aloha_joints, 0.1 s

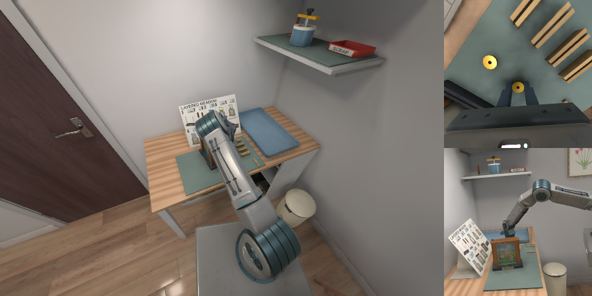R joints -22 66 -35 83 -134 -46 -4, 648 6 25, 0 0 -100, -43 -90 0, 25. Torso joints 601. Camera 2 139 811, 66 -9 -74, -14 -99 0
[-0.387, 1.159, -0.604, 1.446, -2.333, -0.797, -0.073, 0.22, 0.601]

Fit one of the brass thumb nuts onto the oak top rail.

[-0.400, 1.122, -0.624, 1.462, -2.347, -0.823, -0.067, 0.00, 0.601]
